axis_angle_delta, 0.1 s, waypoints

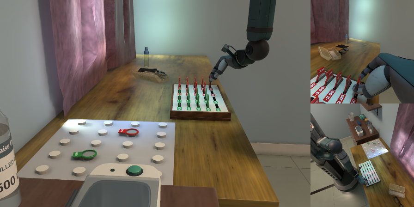R 554 -228 71, 59 15 -80, 46 -87 18, 8, tips 16 29 124, 16 61 125, 7 44 63. Base. Camera 85 833 354, 54 -77 -33, -82 -58 0

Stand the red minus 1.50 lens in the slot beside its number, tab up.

position: 0.0 0.0 -0.8; rotation: 0.75 -0.58 -0.33 0.4; gripper: 0.0; thumb: 0.0 0.3 -0.1; index: 0.0 -0.3 -0.1; middle: 0.0 0.0 0.0
base: 0.0 0.0 0.0
